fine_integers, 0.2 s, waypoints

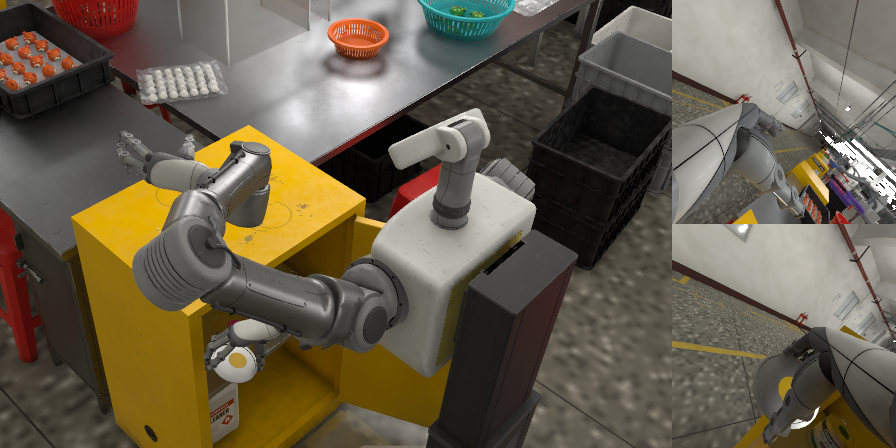R 407 218 308, 15 32 -94, 56 76 34, 104, tips 9 -12 132, 25 112 135, 7 111 136, -11 110 131. L 538 268 905, 90 -42 -7, -43 -89 -13, 104, tips 9 10 133, 25 -112 135, 7 -113 135, -11 -113 131. Camera -510 966 1797, 49 -57 -66, -73 -68 5
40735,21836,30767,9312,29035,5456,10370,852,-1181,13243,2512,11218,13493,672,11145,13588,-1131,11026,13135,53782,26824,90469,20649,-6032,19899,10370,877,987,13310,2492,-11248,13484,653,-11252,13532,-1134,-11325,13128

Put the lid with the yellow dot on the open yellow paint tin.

40746,21846,28673,9315,29032,5452,9275,564,-508,13438,2453,11170,13500,673,11003,13523,-1057,10870,13156,53784,26821,88454,20647,-6049,19902,10370,878,986,13311,2493,-11248,13484,653,-11251,13532,-1134,-11325,13128
